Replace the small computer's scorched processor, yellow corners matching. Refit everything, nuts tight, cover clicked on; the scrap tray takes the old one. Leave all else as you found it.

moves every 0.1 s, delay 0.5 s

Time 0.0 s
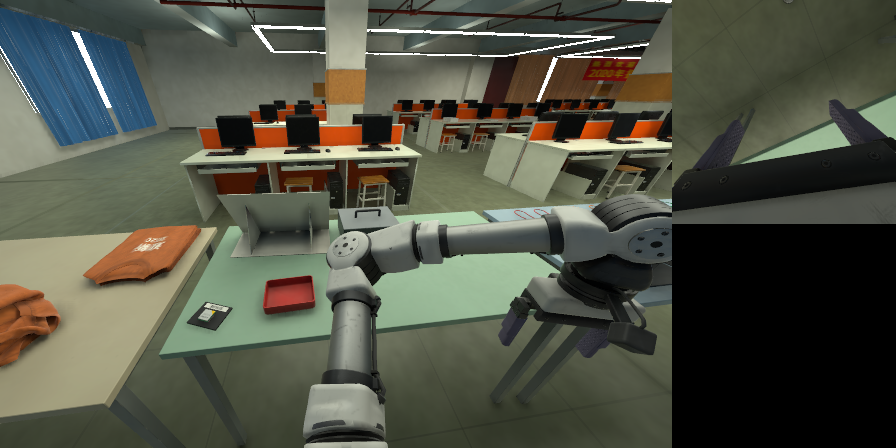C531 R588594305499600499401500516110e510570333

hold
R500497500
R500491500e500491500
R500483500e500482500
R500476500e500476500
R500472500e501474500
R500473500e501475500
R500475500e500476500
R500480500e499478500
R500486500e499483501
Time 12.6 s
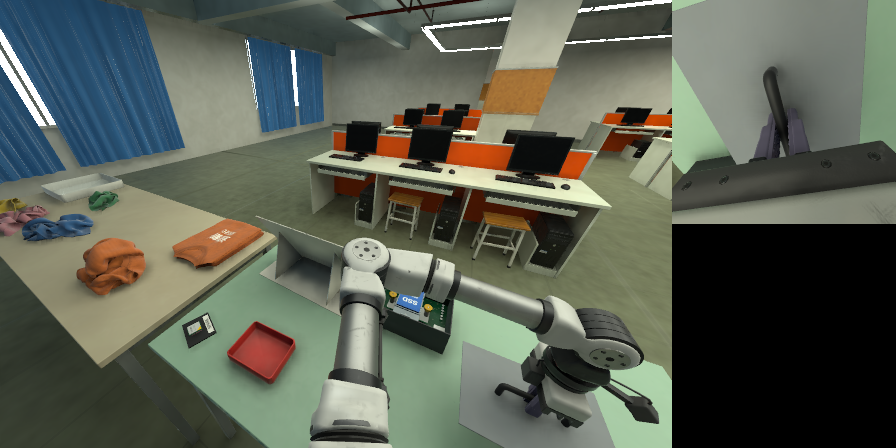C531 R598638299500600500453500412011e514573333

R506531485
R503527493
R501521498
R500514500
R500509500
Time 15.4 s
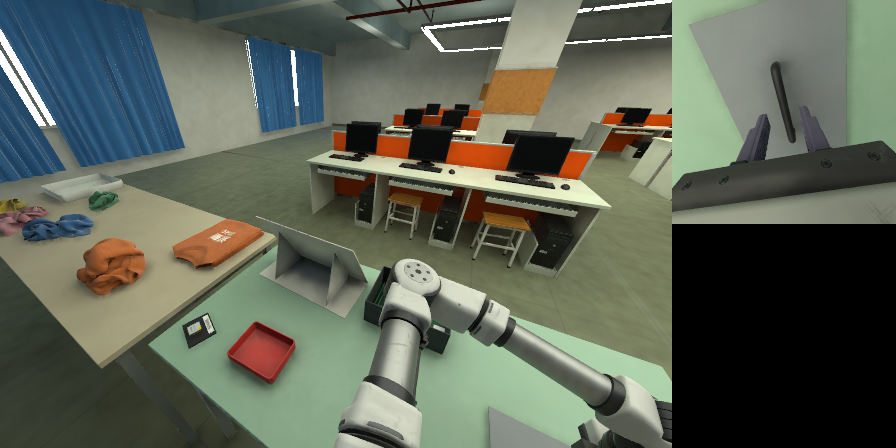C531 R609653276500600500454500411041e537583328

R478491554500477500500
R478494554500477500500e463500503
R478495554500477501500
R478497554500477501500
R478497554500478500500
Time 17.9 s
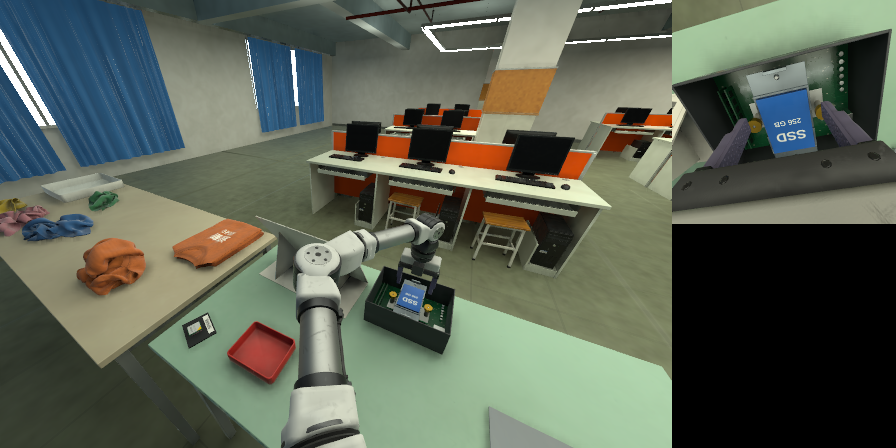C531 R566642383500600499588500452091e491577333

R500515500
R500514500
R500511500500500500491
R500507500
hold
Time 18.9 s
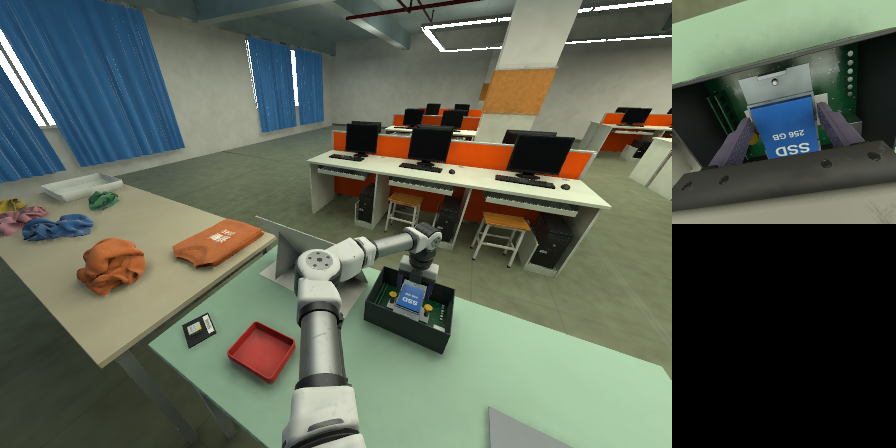C531 R566649383500600499588499452082e491581333

hold
R500497500
R501494500
R501487499
R502480497
R506474493
R511472488
R519473479
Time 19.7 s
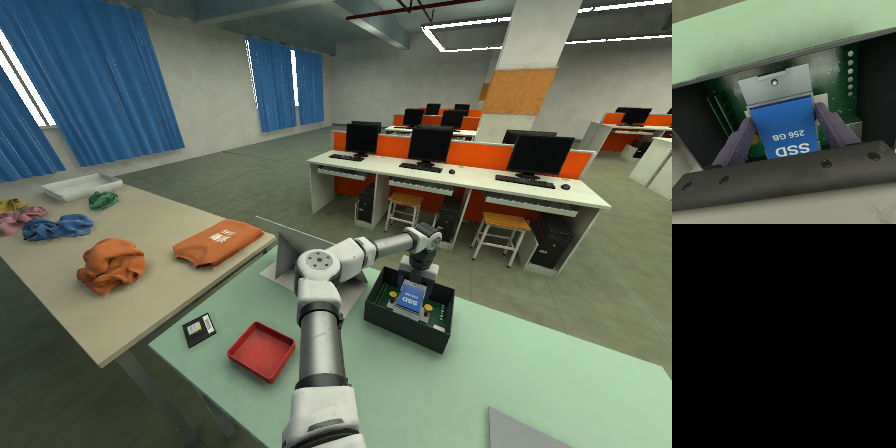C531 R566649383500600499588499452077e491581333

R526477470
R532483464e515493501
R535489461
R536497460
R536504459
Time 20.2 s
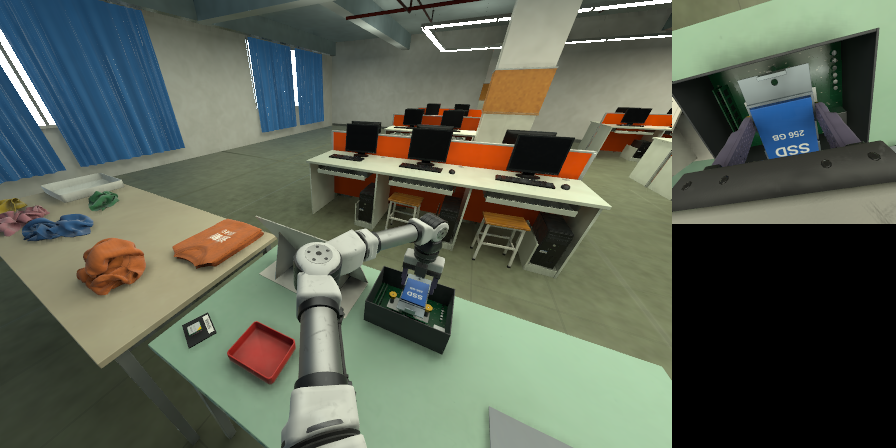C531 R568639381500600499588500452077e491575333

R535513460
R533520463
R529529467
R526535471
R519541479
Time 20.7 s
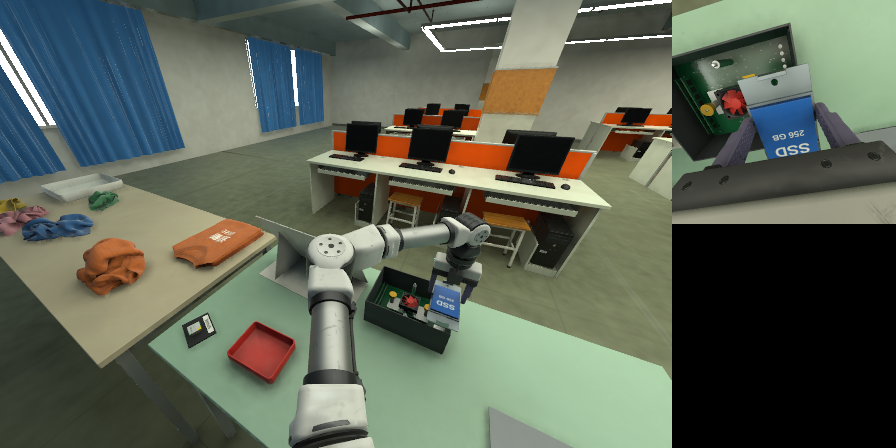C531 R584632363500600500588500452077e499571333

R513542486
R507540492
R503536496
R500529500
R500522500
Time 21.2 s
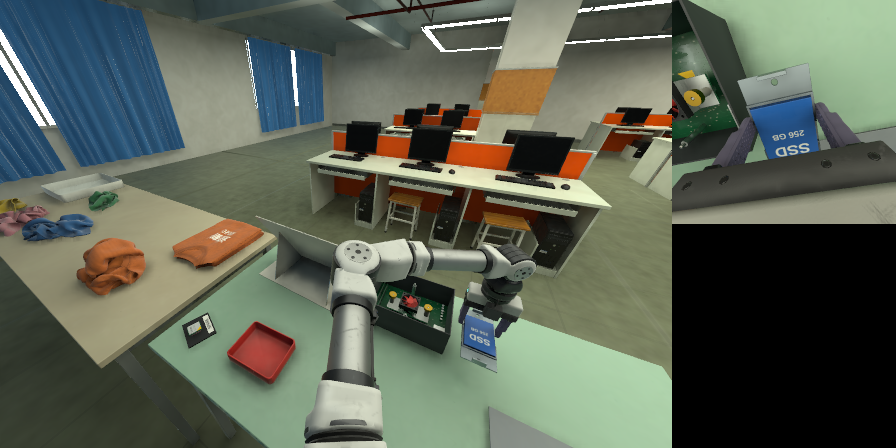C531 R599642346499600499588500452077e511576334

R500514500
R500508500
R500503500
hold
hold
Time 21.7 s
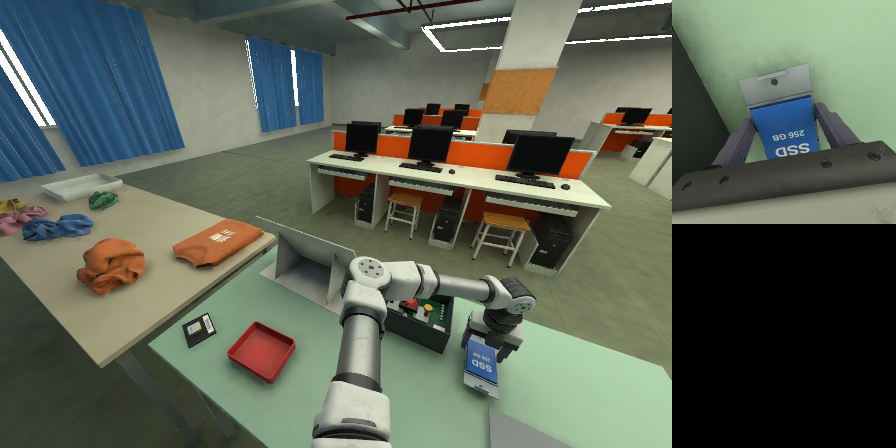C531 R604662340500600499588500452077e516586334

R499501500500500500513
R499500500
hold
hold
hold
hold
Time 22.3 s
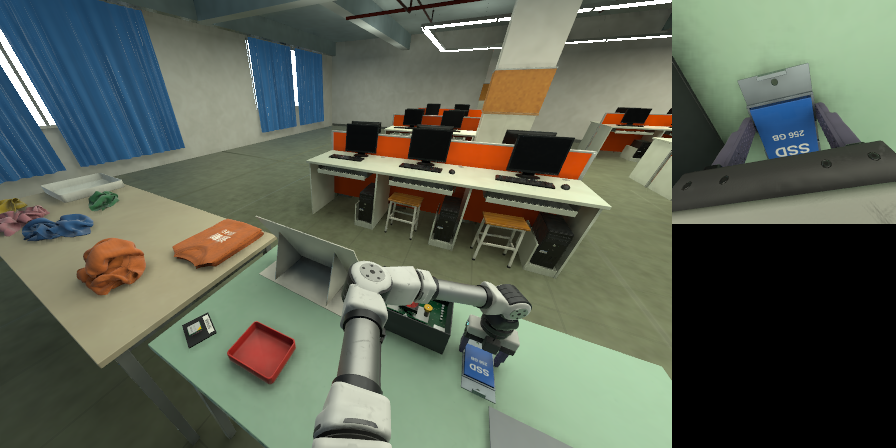C531 R604668340500600499588500452077e516588333

hold
R500495500
R500488500500500500491
R500477500500501500500
R500468500500504500500
R497457503500511500500
R492450507500518500500
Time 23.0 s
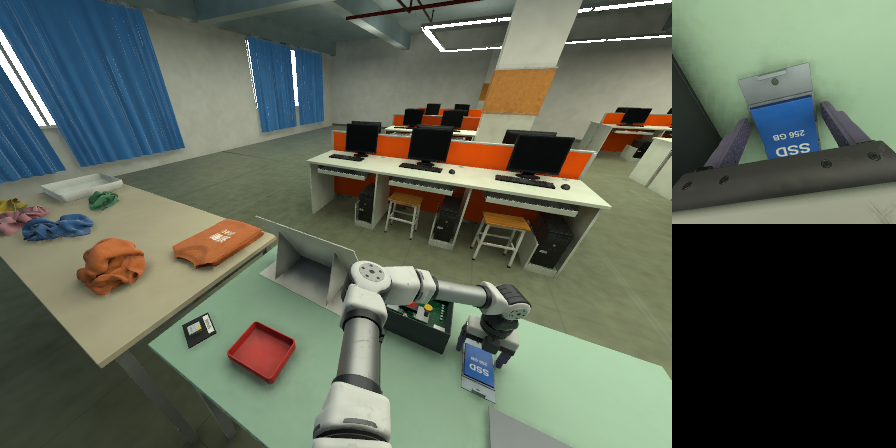C531 R604668340500600499588500452090e516588333

R484448513500525500493
R477452519500529500500
R470460526500531501500e475487500
R465468532500532501500e471491499
R461478536500532501500
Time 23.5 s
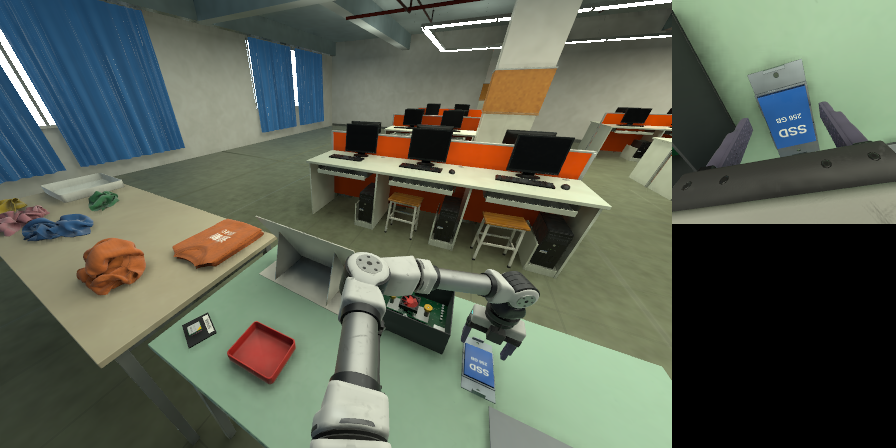C531 R603655341500600499584500446081e514581334

R458486538500532500500
R457497539500531500500
R457508538500531501500
R461520534500532501500
R467529529500532501500
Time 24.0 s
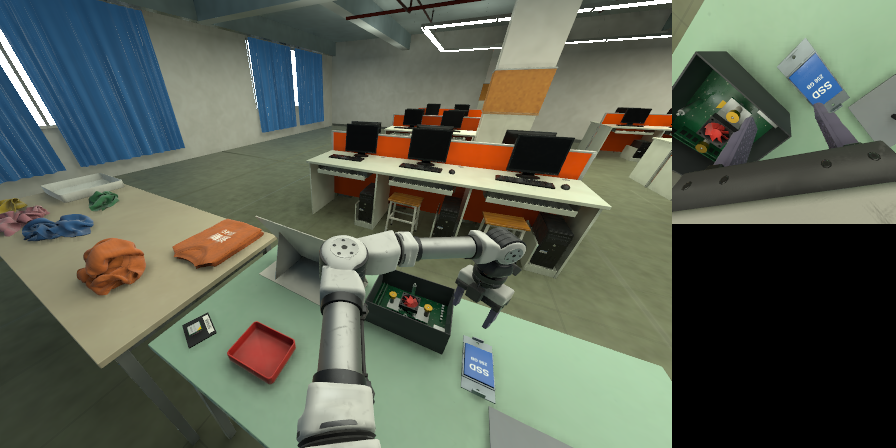C531 R593633350500600500553500415074e502572334

R477533521500530500500
R486532513500527500500
R494525506500520500500
R498517502500512501500
R500507500501506500500
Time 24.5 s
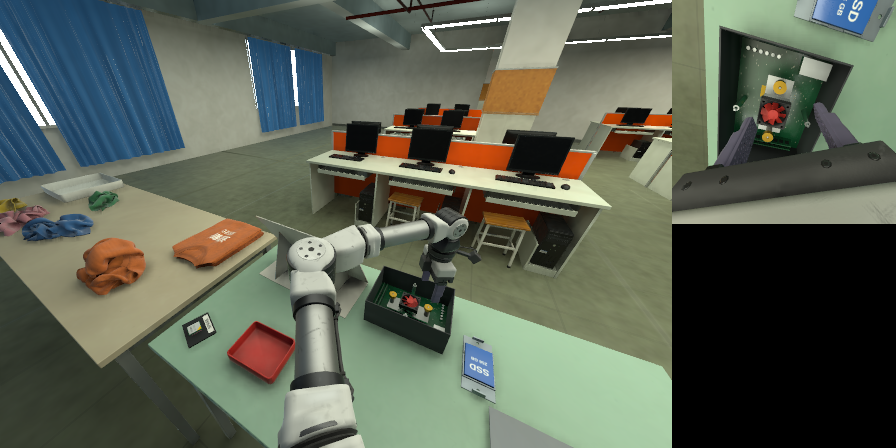C531 R570632371500600499493499400074e488574332

R500502500
R500500500500500500500
hold
hold
R500505500
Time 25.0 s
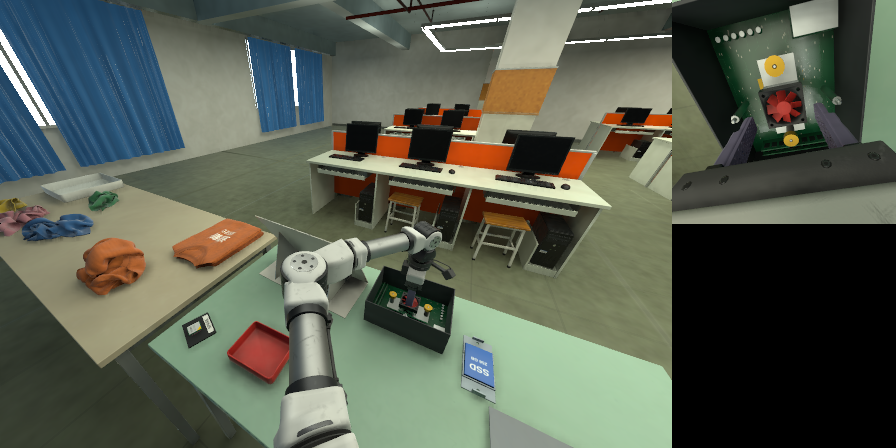C531 R563646377500600499454499411074e485581332

R499510500
R499516500
R500517500500500500493
R500514500
R500508500
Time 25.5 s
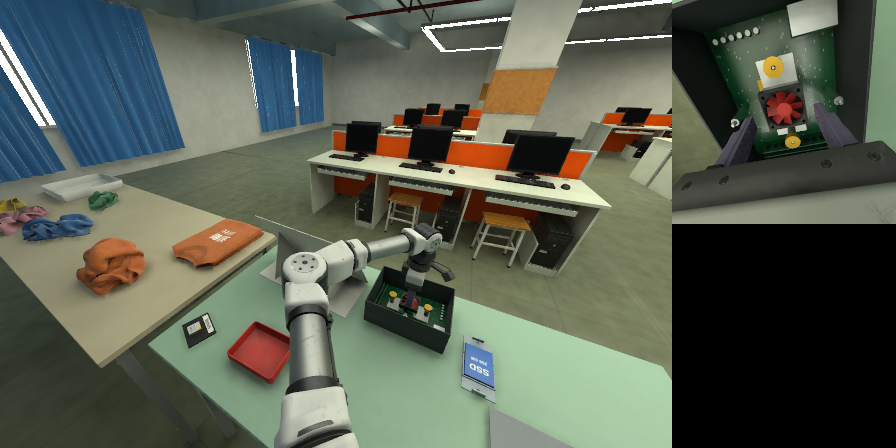C531 R563646377500600499452499412074e485582332

R500504500
R500501500500500500493
hold
R500500500500500500493
hold
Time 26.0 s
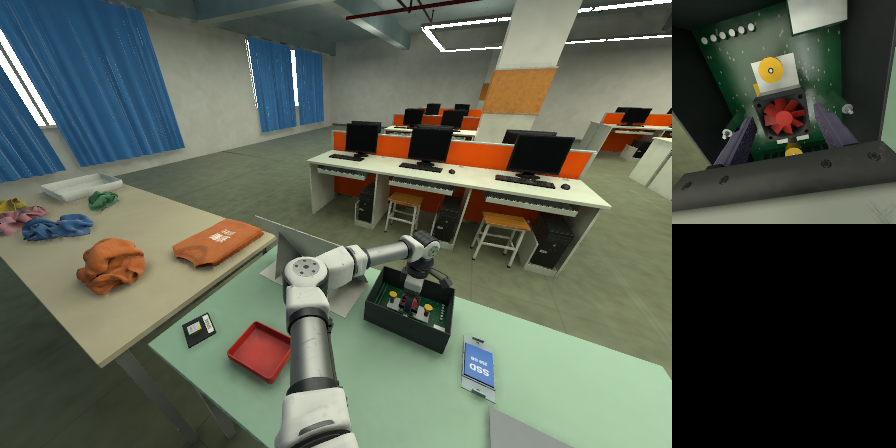C531 R563653377500600499452499412074e485585332

R500500500500500500493
hold
R500500500500500500493
hold
R500499500
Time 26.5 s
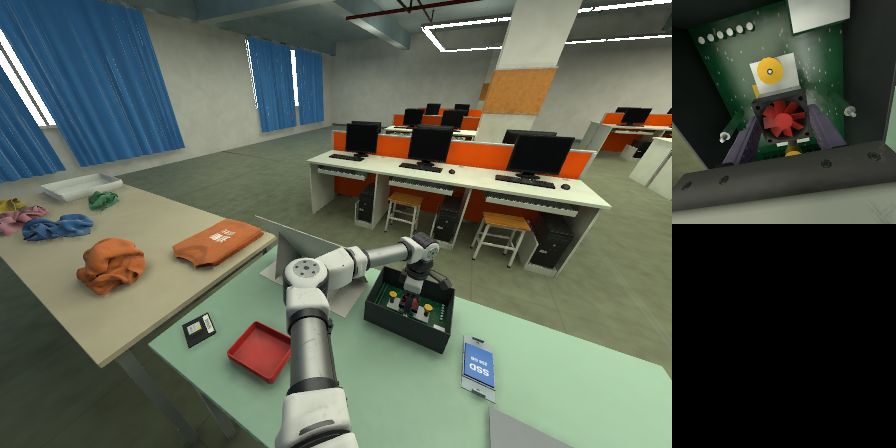C531 R563654377500600499452499412059e485586332

R500495500
R500489500
R500480499
R500471498
R498466493
R495466485
R492471472
R489478460e475489492
R487489452e470495490
